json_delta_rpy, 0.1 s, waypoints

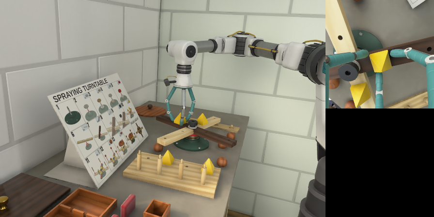R 517 -250 886, 0 1 -100, 23 -97 -1, 50, tips 0 -33 199, 28 15 199, -27 15 199. Base. Camera 425 806 1270, 15 -94 -30, -98 -18 5

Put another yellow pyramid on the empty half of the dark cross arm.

{"arm": {"position": {"x": -0.2, "y": -0.2, "z": 0.1}, "grip": 0.31, "thumb": {"thumb_x": 0.0, "thumb_y": -0.4, "thumb_z": 0.0}, "index": {"index_x": 2.6, "index_y": 1.9, "index_z": 0.0}, "middle": {"middle_x": -2.0, "middle_y": 2.1, "middle_z": 0.0}}, "base": {"forward": 0.2, "left": 0.7, "turn_left": 0.0}}
